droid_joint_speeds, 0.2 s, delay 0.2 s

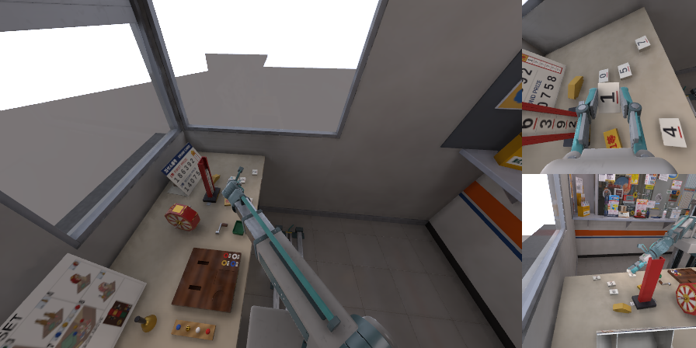R joints -36 82 86 77 -38 -33 -108, 733 405 879, 82 18 -55, -3 -93 -36, 35. Torso joints 601. Camera 38 179 1597, 73 8 -68, 11 -99 0

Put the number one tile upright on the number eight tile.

[0.02, 0.04, -0.024, -0.023, -0.46, 0.56, 1.05, 0.77, 0.000]
